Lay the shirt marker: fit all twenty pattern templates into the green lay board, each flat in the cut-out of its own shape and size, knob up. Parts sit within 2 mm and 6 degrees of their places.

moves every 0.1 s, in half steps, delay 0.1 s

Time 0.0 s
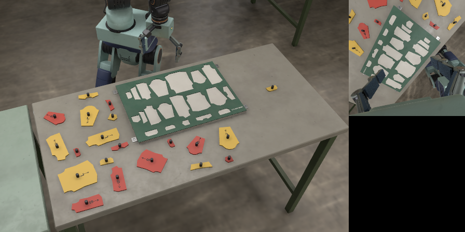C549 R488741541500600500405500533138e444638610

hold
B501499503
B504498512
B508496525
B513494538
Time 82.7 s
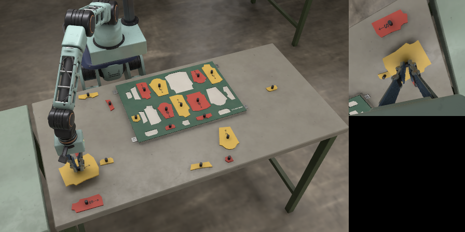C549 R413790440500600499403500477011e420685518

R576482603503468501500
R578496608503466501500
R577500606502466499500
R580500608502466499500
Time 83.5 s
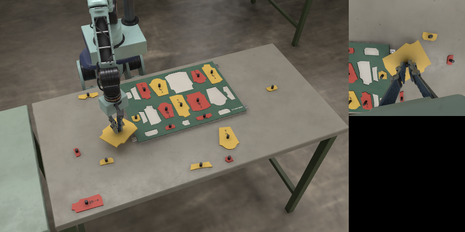C549 R447786485500600498425499434011e433654544

R577498605503466501500
R577500606502466499500
R577500606502468499500
R579498606502468499500
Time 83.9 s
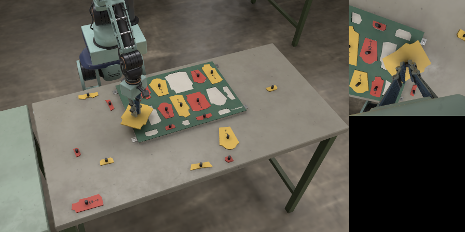C549 R465786508500600498444498417011e439648555

R579498606502468499500
R577500606502468499500
R577500605502468499500
R579500606502466499500
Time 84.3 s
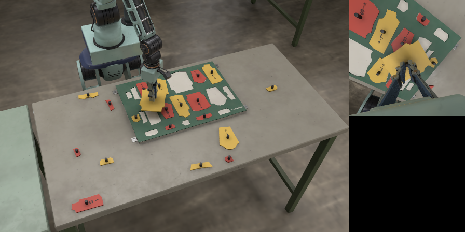C549 R482786531500600498466498406011e445644565

R577500605502468499500
R577502605502468499500
R575504605502468499500
R569512595502470499500
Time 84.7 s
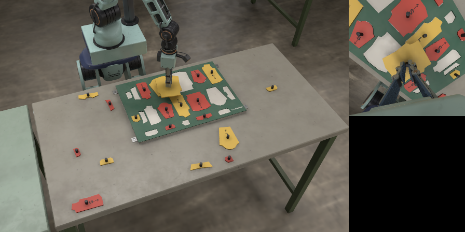C549 R500786553500600499491498400011e452644571

R559520577502476499500
R538528548504484499500
R519532525501492497500
R505520509
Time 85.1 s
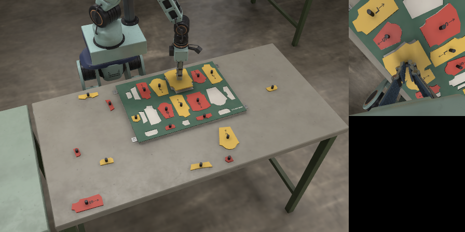C549 R511791568500600500507500400011e462647573

R501506502
hold
hold
hold
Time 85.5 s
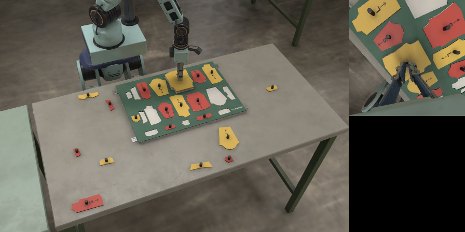C549 R511793568500600499507499400011e465648573

R500504500
R500508500501498502500
R502508499
R502508499
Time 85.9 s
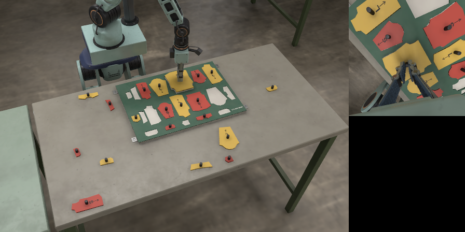C549 R511794568500600500507500400011e466649573

R500508500
R498510501
hold
hold
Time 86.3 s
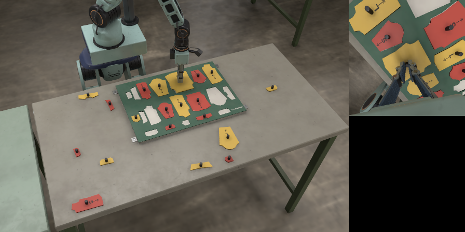C549 R511796568500600499507499400011e467650572

R498496501
R498490501
R500490500501500502500
R502496499501500504500
R502504499
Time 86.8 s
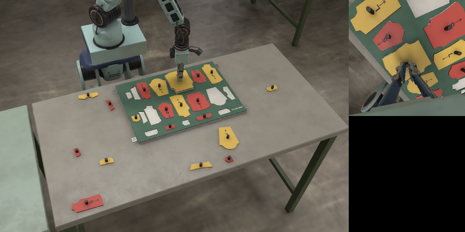C549 R511794568499600500508500400011e466649572

R500506500
R500508500
R500508500
R500506500
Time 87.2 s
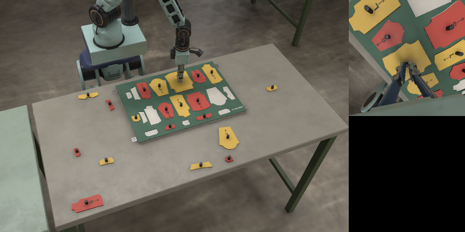C549 R511796568498600500508500400011e468650571

hold
hold
R500502500500500500510
R500502500500500500509
hold
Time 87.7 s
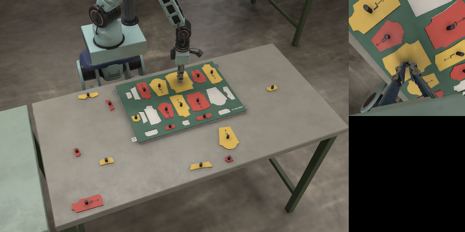C549 R511796568498600500507500400018e468651571

hold
R499488498
R497470497
R483462476
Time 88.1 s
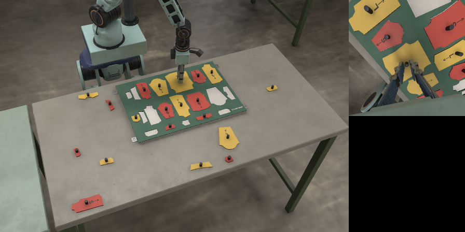C549 R511795568498600500508500400020e467650571

R462470439
R443482410500498500510
R435492398502496499500
R433498394
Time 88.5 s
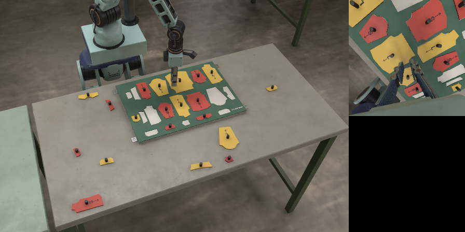C549 R502789554498600500509500400026e457646569

R430502391498498501500
R433502392498498501500
R433500392498496501500
R430500391
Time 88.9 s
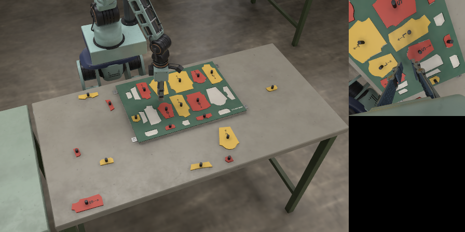C549 R486789531499600501510501401030e448647560

R431500393498498501500
R433500392498496501500
R433500394
R433500392497498499500
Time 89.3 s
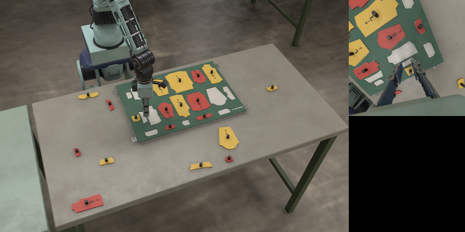C549 R471789507499600501513501401030e438650551

R431500393497498499500
R432500395498496501500
R433500392
R433500392498498501500
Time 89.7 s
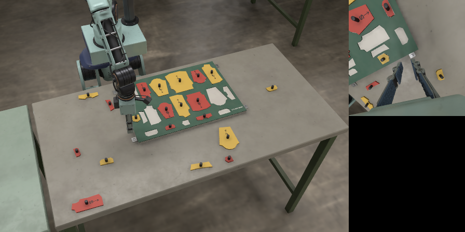C549 R456789484499600500515501401030e429656541

R430500391497498499500
R435504400
R444510412498498501500
R459514432
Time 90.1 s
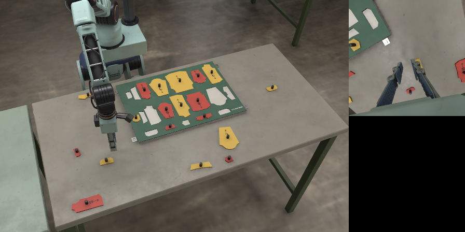C549 R441789462500600500517500401030e421666531

R471518453498498501500
R485514476
hold
hold
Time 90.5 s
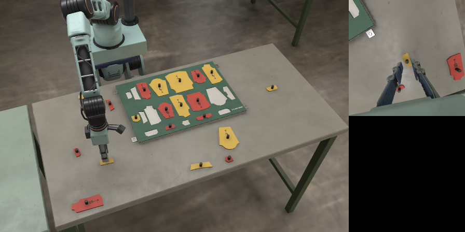C549 R435793453500600500518500402030e418674525

hold
R500500500
R500506500
R502516499
